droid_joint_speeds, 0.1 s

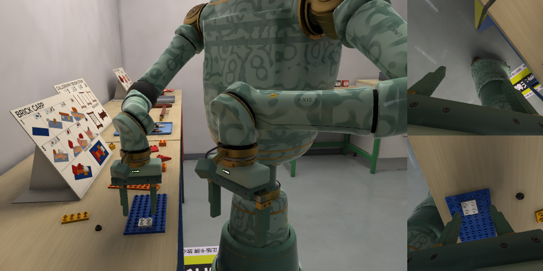R joints 48 7 -72 79 79 -110 40, 408 -4 47, 0 -1 -100, 86 -50 0, 54. L joints 39 56 -63 121 90 -106 92, 336 257 106, 0 0 -100, 0 -100 0, 110. Torso joints 452. Base. Camera 678 628 410, -57 -78 -26, -80 59 -2

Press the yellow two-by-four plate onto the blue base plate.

[0.16, 0.28, 0.20, -0.21, 0.11, 0.14, -0.87, 0.26, 0.00, 0.01, 0.00, 0.00, 0.00, 0.01, -0.01, 0.00, 0.000, 0.000, 0.000, 0.00]
